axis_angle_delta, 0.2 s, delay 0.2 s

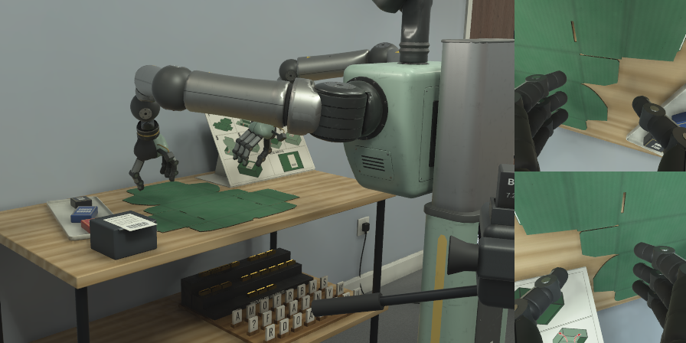R 728 -142 870, 27 29 -92, -8 96 28, 70, tips 0 -45 145, 23 43 146, 0 43 146, -23 43 146. L 727 228 867, 27 -28 -92, 9 96 -27, 70, tips 0 44 145, 23 -43 146, 0 -43 146, -23 -43 146. Base. Camera -769 1263 1302, 70 -68 -22, -69 -72 1

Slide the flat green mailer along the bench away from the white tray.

right position: 0.1 0.0 -0.9; rotation: -0.60 0.80 -0.04 0.1; gripper: 7.1; thumb: 0.0 -0.1 0.0; index: 0.0 0.0 0.0; middle: 0.0 0.0 0.0; ring: 0.0 0.0 0.0
left position: 0.2 0.0 -0.9; rotation: 0.00 1.00 0.03 0.1; gripper: 7.0; thumb: 0.0 0.1 0.0; index: 0.0 0.0 0.0; middle: 0.0 0.0 0.0; ring: 0.0 0.0 0.0
